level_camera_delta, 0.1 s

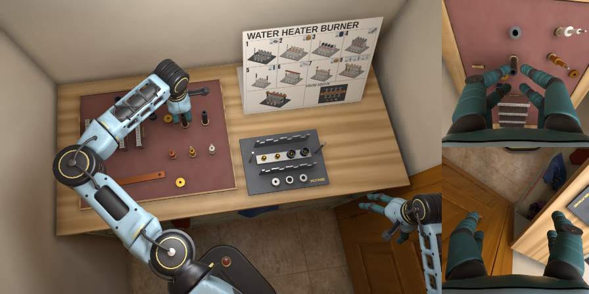R 462 942 88, 0 100 0, -68 0 73, 112, tips 19 -66 131, 19 66 131, -19 66 131, -19 -66 131. L -121 947 412, 0 100 0, 19 0 -98, 13, tips 19 15 131, 19 -15 131, -19 -15 131, -19 15 131. Base. Camera 1077, 0 95 30, 100 0 0

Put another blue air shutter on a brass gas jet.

R500500500500500500500 L420505525500498501501i500500500m500500500r500500500 B500500500
